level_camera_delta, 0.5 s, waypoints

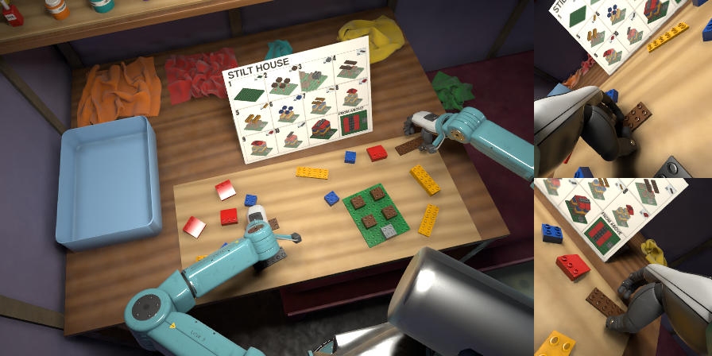R 381 1021 649, 0 100 0, -40 0 92, 47, tips 15 16 125, 23 77 125, 6 78 125. L -86 1060 390, 0 100 0, 30 0 -95, 7, tips 18 -30 107, 18 -62 108, 6 -43 68. Base. Camera 1851, -6 89 46, 100 7 0

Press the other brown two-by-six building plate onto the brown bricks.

R500500500500500500501i499500500m500500500 L504488501500501500497t500498499i500504499m500500500 B500500500
